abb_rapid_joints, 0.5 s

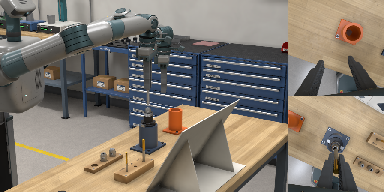R joints 113 8 -98 72 -67 92 -117, 652 21 276, 0 0 -100, 0 -100 0, 11. L joints 116 42 -116 91 -71 82 -127, 651 305 188, 0 0 -100, 18 -98 0, 58. Torso joints 713. Camera 1177 -1826 792, -27 92 -28, 96 28 -1
T_ROB_R: MoveAbsJ [113.0,7.9,-98.4,72.2,-67.1,92.3,-117.0], vmax, fine, tool0;
T_ROB_R: g_MoveTo 11.2;
T_ROB_L: MoveAbsJ [116.4,42.4,-116.4,90.9,-70.9,82.0,-126.9], vmax, fine, tool0;
T_ROB_L: g_MoveTo 57.8;
Set_torso [713.0];

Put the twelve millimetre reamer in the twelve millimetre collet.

T_ROB_R: MoveAbsJ [112.6,7.8,-98.4,72.6,-67.4,91.7,-116.6], vmax, fine, tool0;
T_ROB_R: g_MoveTo 0.3;
